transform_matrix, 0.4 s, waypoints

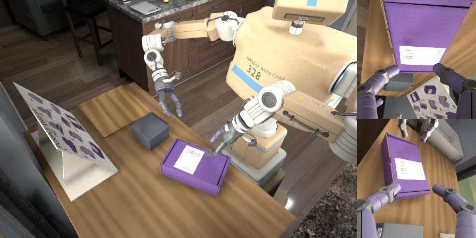R 419 -167 178, 24 83 -50, 82 10 57, 50, tips 0 -34 146, 0 33 147. L 409 20 149, 30 -41 -86, 85 52 4, 52, tips 0 34 146, 0 -35 147. Base. Camera 851 359 830, -46 -54 -71, -76 65 1
right matrix: -0.521 0.818 0.243 0.419 0.544 0.099 0.833 -0.167 0.658 0.567 -0.496 0.178; gripper: 0.050; thumb: 0.000 -0.034 0.146; index: 0.000 0.033 0.147
left matrix: -0.432 0.852 0.296 0.409 0.748 0.522 -0.410 0.020 -0.504 0.044 -0.863 0.149; gripper: 0.052; thumb: 0.000 0.034 0.146; index: 0.000 -0.035 0.147
base: 0.000 0.000 0.000

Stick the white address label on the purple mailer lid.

right matrix: -0.520 0.819 0.243 0.419 0.544 0.099 0.833 -0.167 0.658 0.566 -0.497 0.178
left matrix: -0.440 0.859 0.260 0.374 0.748 0.511 -0.424 0.101 -0.497 0.008 -0.868 0.184; gripper: 0.050; index: 0.000 -0.033 0.147
